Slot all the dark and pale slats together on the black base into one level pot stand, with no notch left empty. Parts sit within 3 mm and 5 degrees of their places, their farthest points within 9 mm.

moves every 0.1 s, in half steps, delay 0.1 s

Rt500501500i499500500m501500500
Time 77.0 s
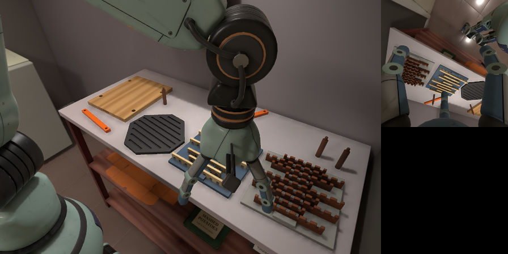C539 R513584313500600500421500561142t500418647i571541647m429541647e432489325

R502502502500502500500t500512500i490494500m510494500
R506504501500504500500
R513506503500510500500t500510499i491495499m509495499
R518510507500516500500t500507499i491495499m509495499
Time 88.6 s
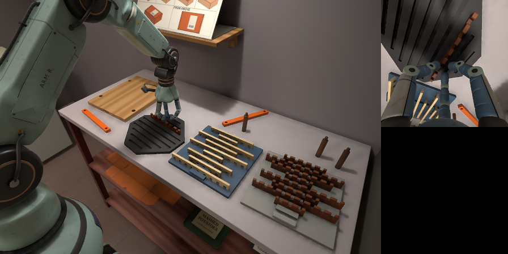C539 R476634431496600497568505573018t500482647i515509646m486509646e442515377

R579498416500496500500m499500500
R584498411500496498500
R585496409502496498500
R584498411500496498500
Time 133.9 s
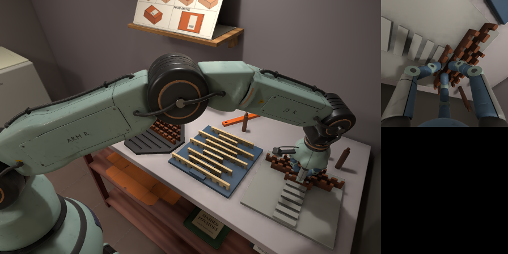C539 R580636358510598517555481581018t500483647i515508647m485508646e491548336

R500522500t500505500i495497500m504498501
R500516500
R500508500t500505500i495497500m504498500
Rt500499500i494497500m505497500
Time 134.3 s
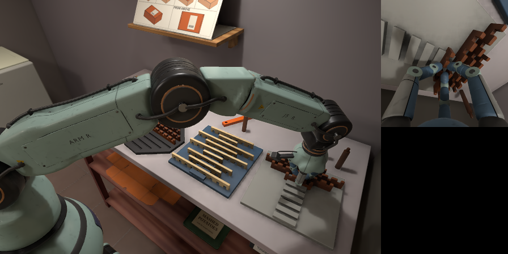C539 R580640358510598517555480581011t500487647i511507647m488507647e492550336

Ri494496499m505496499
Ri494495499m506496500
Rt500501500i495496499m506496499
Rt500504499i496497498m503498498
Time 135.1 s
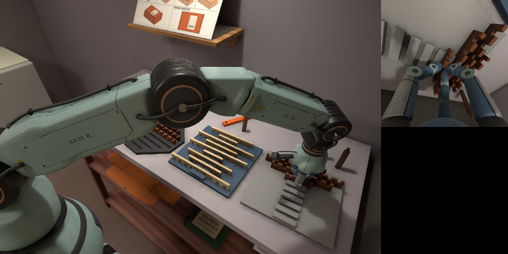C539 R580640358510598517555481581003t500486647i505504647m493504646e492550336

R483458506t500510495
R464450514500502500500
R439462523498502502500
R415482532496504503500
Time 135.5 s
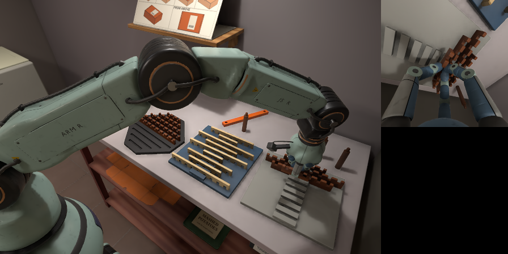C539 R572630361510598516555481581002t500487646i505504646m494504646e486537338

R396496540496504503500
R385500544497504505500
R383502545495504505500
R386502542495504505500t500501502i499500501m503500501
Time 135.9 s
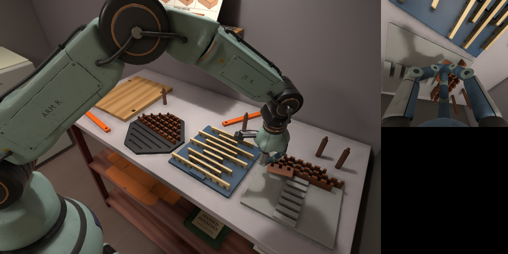C539 R552630369509599514558483580000t500490645i505502646m494502645e476523342

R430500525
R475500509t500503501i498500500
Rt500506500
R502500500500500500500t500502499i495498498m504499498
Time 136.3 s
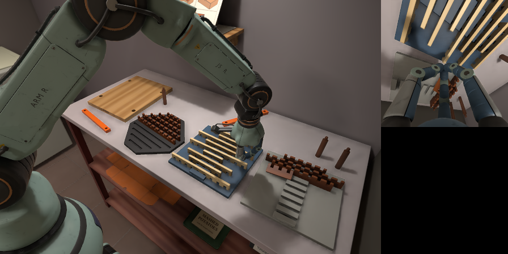C539 R540630373508599512559486579000t500491648i506503648m493503648e468515346

R504492499t500500499i497499498m502499498
R510482498t500496499i503502499m497502499
R531484492502498500500t500493499i508505499m493505499
R552492487504498497500t500493499i508505499m493505499
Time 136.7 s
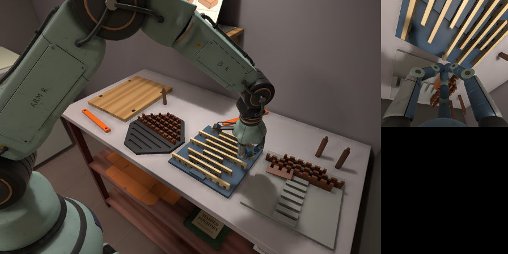C539 R541627373508599512559485579003t500489647i507504647m492504647e467515346

R576502482505498497500t500495500
R598512478507496494500m497502500
R609518475507496494500
R611518475507496494500
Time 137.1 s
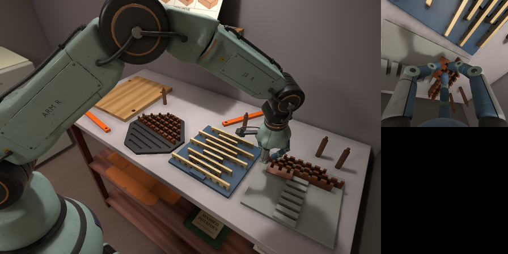C539 R562629368511598517557480580018t500483647i514508647m486509646e479528342

R601522477507498494500
R588528480507498494500
R564526485505498495500
R541520492
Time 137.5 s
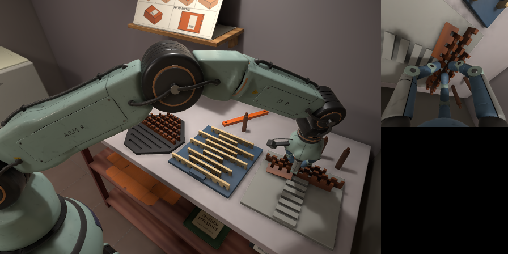C539 R581634364513597522554475580018t500483647i515508647m485509646e491547338

R522508496502500498500
R508502498502500498500
hold
hold
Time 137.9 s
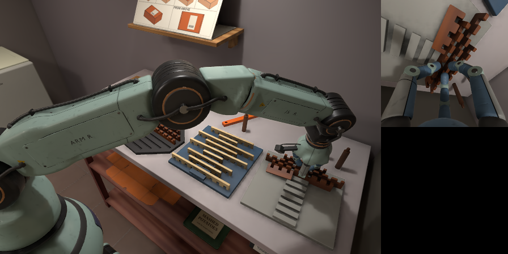C539 R584635364514596523554474580018t500483647i515508647m485509646e492551337

R501506504
R504510507
R503516505
R500516502
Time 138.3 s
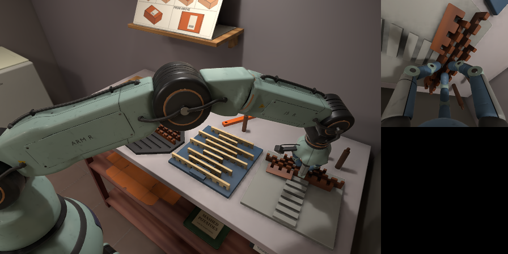C539 R584637365514596522554474580018t500483647i515508647m485509646e493553337

R498518498
R498516498t500505500i496498500m504498500
R500512498
Rt500505500i496498500m504497500
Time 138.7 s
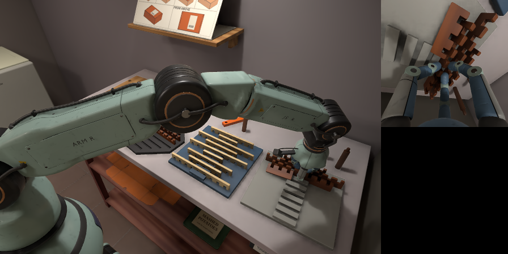C539 R584640364514596523554473580013t500485647i513508647m488508647e493554337

R500504500t500499500i495497500m504497500
Rm505496500
Ri495496499m505496499
Ri494496499m506496499
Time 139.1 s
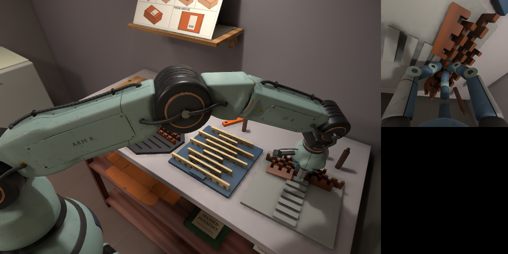C539 R584640364514596522554473580008t500484647i509506647m491506648e493554337

Rt500502499i497497498m503497498
Rt500506497i494495495m507495495
Rt500507497i493495495m507495495
hold
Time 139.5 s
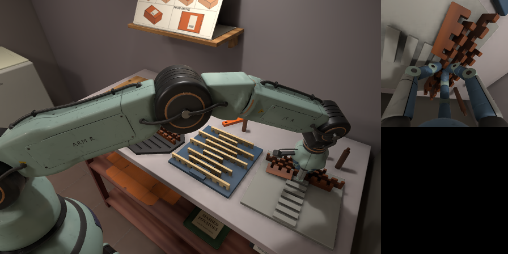C539 R584641364514596522554474580004t500485646i507505646m494504646e493554337

R500498502i494496496
R500488502
R498476502500500500500
R485458507498500500500
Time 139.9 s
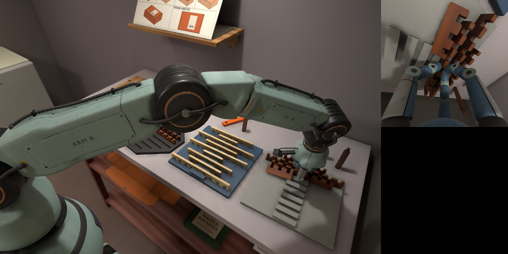C539 R584639364514596522554474580004t500485646i506504646m494504646e493554337

R468450515498502500500
R442462524498502502500t500507497i493496496m507496495
R419482533497502505500t500508497i492495496m508495495
R402494541495504505500t500508496i491494494m509494494
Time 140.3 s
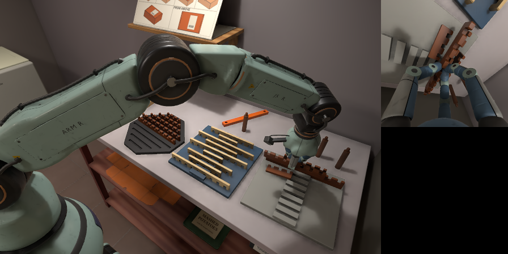C539 R575631368513597521555475580003t500486646i506504646m494504646e487541340

R391498545495504505500t500509496i490494494m510494494
R385500546495504505500t500510495i489493493m511493493
R387502546495504505500
R385502548495504505500
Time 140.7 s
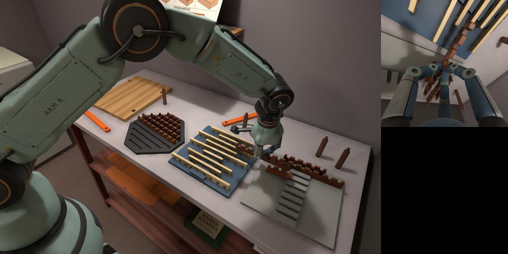C539 R548631379511598517559480579002t500486646i506504645m494504646e472520347

R387500548493504506500
R385500548493504506500
R389502545495504507500
R389502545495504507500
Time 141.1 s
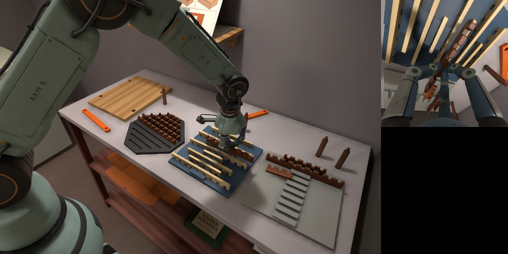C539 R526631388509599512561485578002t500486646i506504645m494503646e462512352

R387500548495504505500
R385500548495504505500
R387500548495504505500
R389502547495504507500
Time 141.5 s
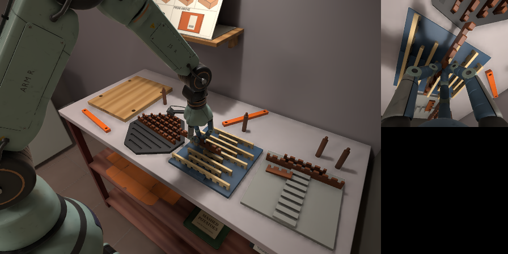C539 R498631399506600508565490576002t500486646i506504645m494503646e447505358

R391502547495504507500
R391500547495504505500
R387500548495504505500
R389500547497504505500
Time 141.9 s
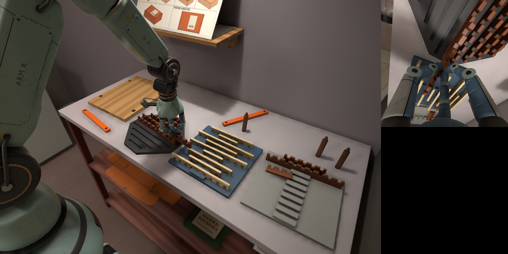C539 R474631410503600503567496574002t500486646i506504645m494503646e437502362

R397504544497504505500
R414514536497502505500
R432526528497502505500
R457530517499502504500
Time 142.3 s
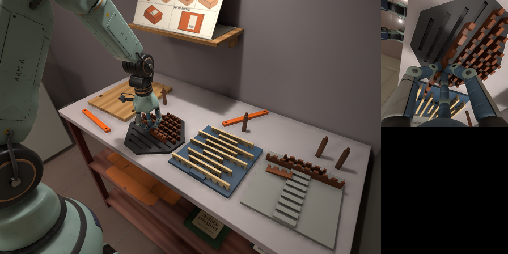C539 R454634418501600501569499572002t500486646i506504645m494503646e430503368

R479526508
R493516504
hold
hold
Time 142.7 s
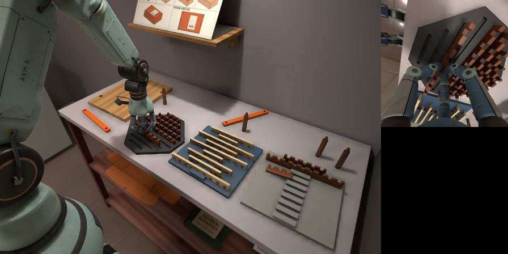C539 R451638419499600501569500572002t500486646i506504645m494503646e430505371

hold
R500504498507500496500
R497508496514500491500
R495508497516498489500
R496506499516498489500
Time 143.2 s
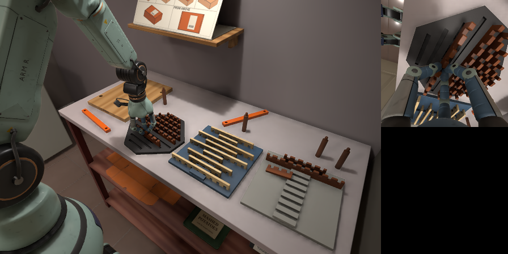C539 R451639419504600507569492572002t500486646i506504645m494503646e429503369

R498506498
R498506498504500497500
R498506498
R498506498
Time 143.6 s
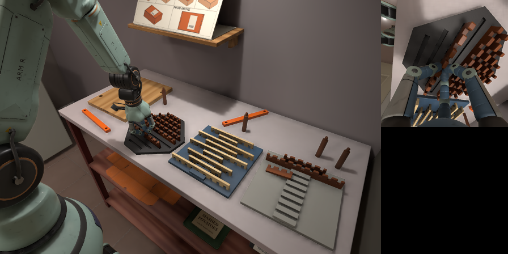C539 R450640418508599513568485572002t500486646i506504645m494503646e429503369

R502504498498500502500
R504504497496500503500
R506506501493500506500
R505506503489500508500
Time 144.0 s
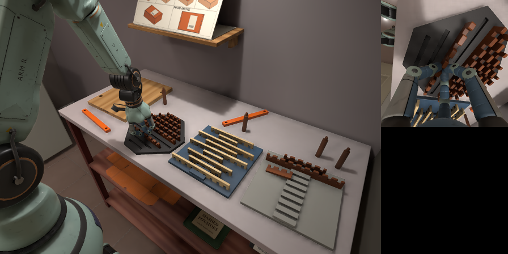C539 R451641418507599512568487572002t500486646i506504645m494503646e430504370

R503506505489500508500
R503506505489500506500
R501502504493500504500
hold
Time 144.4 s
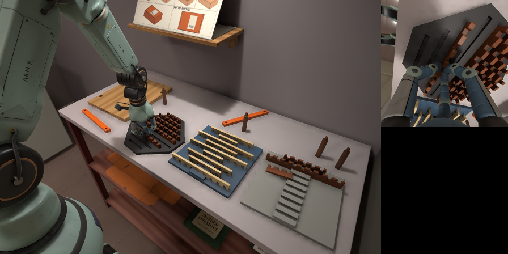C539 R451643419501600505569496573002t500486646i506504645m494503646e431506372

hold
hold
Rt500505498i495497497m506497497
Rt500499500i499500500m501500500
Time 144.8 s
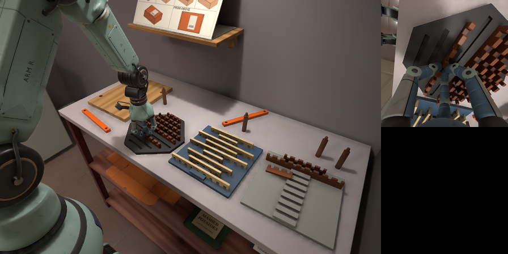C539 R451643419501600503569497573002t500486646i506504645m494503646e431507373

Rt500498500i502501500m498501500
R500498500t500496500i504502500m496502500
R502486500
R507472496t500498500
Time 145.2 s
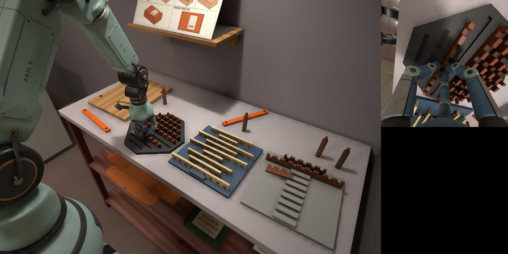C539 R451641419501600503569497573010t500482647i509506646m491505646e431506372

R523466491502500500500t500501500i505503500m495503500
R543468483502498500500
R572478473504496497500i504502501
R597490464505496495500m498501501
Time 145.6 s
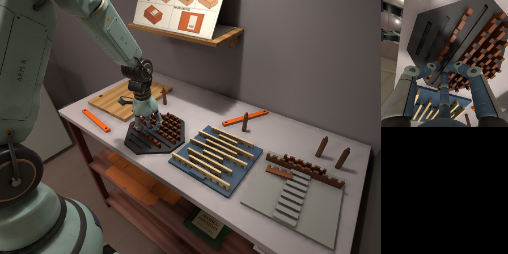C539 R458635416501600505568496573016t500483647i513508646m487508646e432503367

R614496458505496495500
R619498455505496495500i501500500
R619498455505496493500
R617498455505496493500
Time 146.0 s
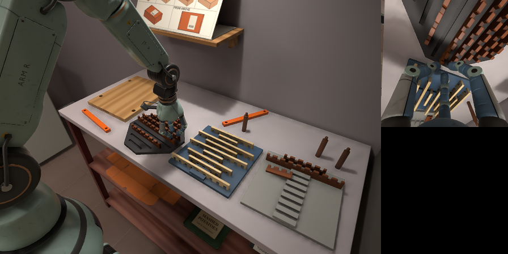C539 R486634406505599510565490575018t500483647i515508646m485509647e443504361

R619498455507496493500
R621498455507496494500
R619496455505496495500
R621498455505496493500
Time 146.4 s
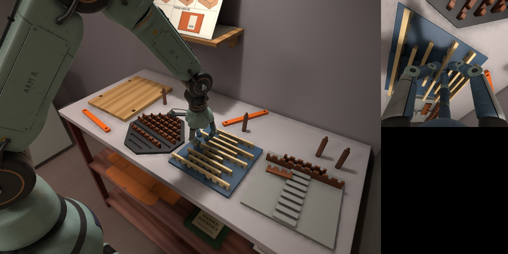C539 R513633396508599515562484577018t500483647i515508646m485509647e455509356

R619498455505494493500
R621498455507494493500
R617498455507496493500
R617498455505496493500
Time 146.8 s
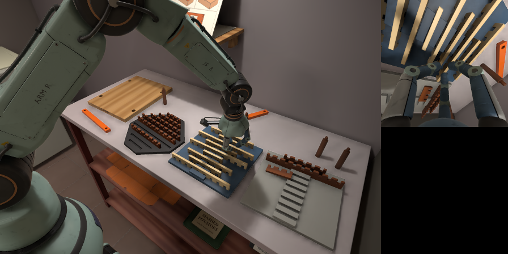C539 R539633387511597520558477578018t500483647i515508646m485508647e468517350

R621498455505496495500
R620498457507496494500
R620498457507496493500
R617500455507496493500
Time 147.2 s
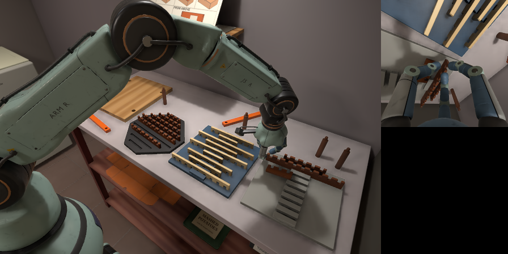C539 R565632377514596524554472579018t500483647i515508646m485508647e481531344

R608506459505496493500
R593512467505498495500
R565518478
R542522485503500495500
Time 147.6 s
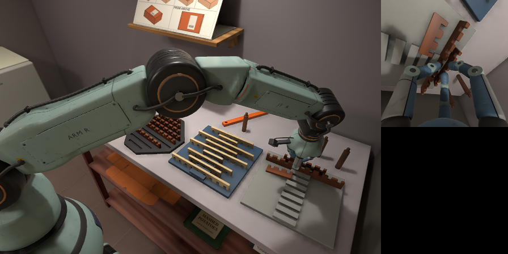C539 R585635370516595528552468579018t500483647i515508646m485508647e492551338

R520514496
R506504499
hold
hold
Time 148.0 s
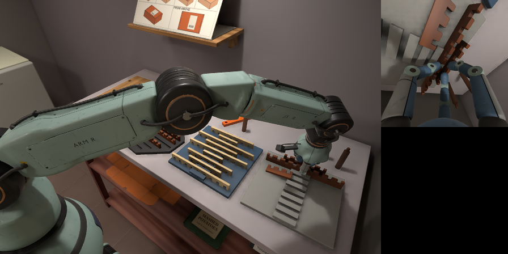C539 R587637369517594528551467579018t500483647i515508646m485508647e493555338

R500506500
R502512502
R502516502
R500514500t500505500i496498500m505497500
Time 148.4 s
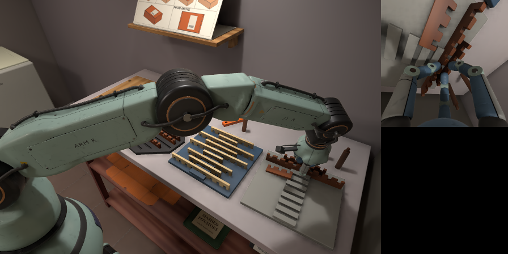C539 R587639369517594528551467579018t500483647i515508646m485508647e493557338

R497510496
R495506495t500505500i496498500m505497500
R497504495t500499500i496497500m505497499
R500502498i496497500m506496499
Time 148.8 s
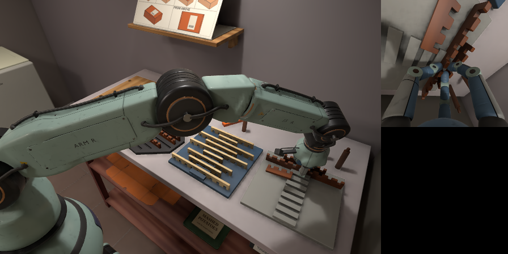C539 R587640368518594528551467579010t500487647i511507647m490507648e493556337

Ri495496499m501498499
Ri495496499
Ri495496500
Rt500504499i497498498m505497498
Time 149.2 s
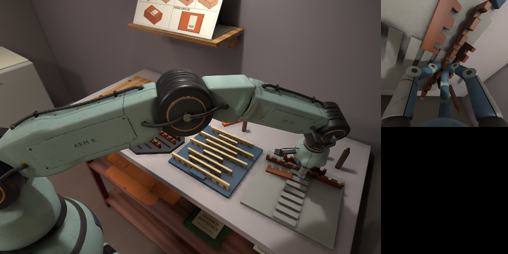C539 R587640368518594528551467579007t500484647i507505648m491505647e493556337

Rt500508497i493495494m510494495
Rt500511495i489492491m514492492
R500498500m511492493
R497488496m512492492
